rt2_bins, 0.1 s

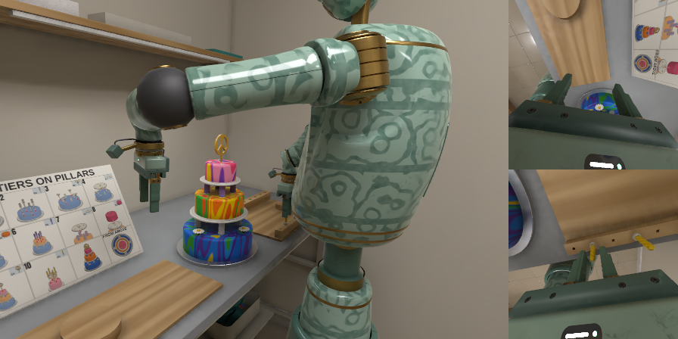R 198 -288 889, 0 1 -100, -27 -96 -1, 24. L 485 168 1031, 1 2 -100, 76 -65 0, 76. Base. Camera 53 824 1292, 24 -95 -21, -96 -26 6

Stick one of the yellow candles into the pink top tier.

0 128 128 128 128 128 128 254 128 128 128 128 128 128 80 128 128 128
